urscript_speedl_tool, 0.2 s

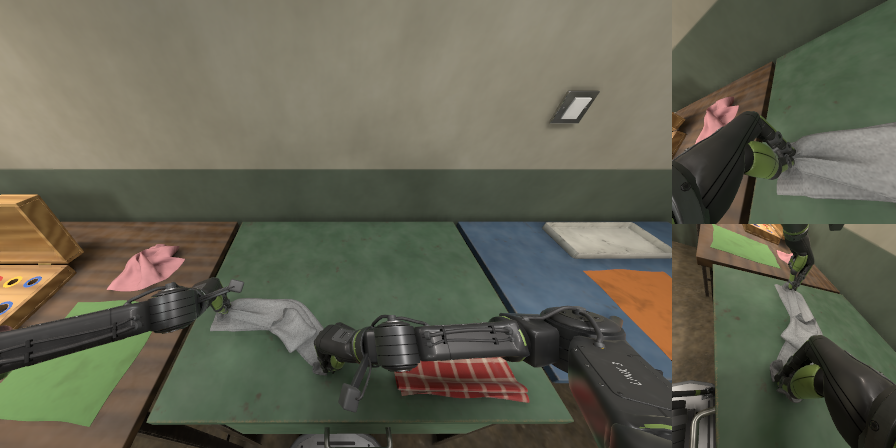R -20 576 171, -15 98 -15, -78 -2 62, 0, tips 11 44 124, 19 46 124, 2 52 123, -10 40 61, -21 40 56. L -299 563 309, 7 100 4, 40 1 -92, 0, tips 14 -37 125, 23 -48 125, 5 -49 125, -10 -43 56, -22 -42 51. Base. Head 0 41. Camera 1412, 0 66 75, 100 0 0

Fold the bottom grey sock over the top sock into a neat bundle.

speedl(in_tool([0.000, 0.000, 0.000, 0.00, 0.00, 0.00]), a=5) # right
rq_move(255) # right
set_thumb([0.000, 0.000, 0.000]) # right
set_index([-0.002, -0.004, -0.006]) # right
set_middle([0.000, 0.000, 0.000]) # right
set_ring([0.000, 0.000, -0.012]) # right
set_little([-0.003, -0.005, -0.004]) # right
speedl(in_tool([0.000, 0.000, 0.000, 0.00, 0.00, 0.00]), a=5) # left
rq_move(254) # left
set_thumb([0.000, 0.000, 0.000]) # left
set_index([0.000, 0.000, 0.000]) # left
set_middle([0.000, 0.000, 0.000]) # left
set_ring([0.000, 0.000, 0.000]) # left
set_little([0.000, 0.000, 0.000]) # left
set_base([0.000, 0.000, 0.00])
set_head([0.00, 0.00])
